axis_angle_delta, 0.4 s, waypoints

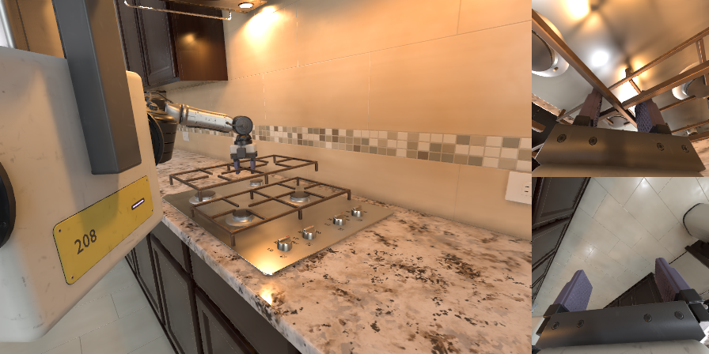R 322 -502 1180, 0 0 -100, 0 -100 0, 94. L 170 708 1037, 0 -1 -100, 100 -10 1, 49. Base. Camera 324 -352 1289, -7 96 -26, 100 6 -6

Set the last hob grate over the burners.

right position: 0.0 0.1 -0.1
left position: -6.9 9.5 0.5; rotation: 0.59 0.18 0.78 1.1; gripper: 3.9
base: 0.0 0.0 0.0
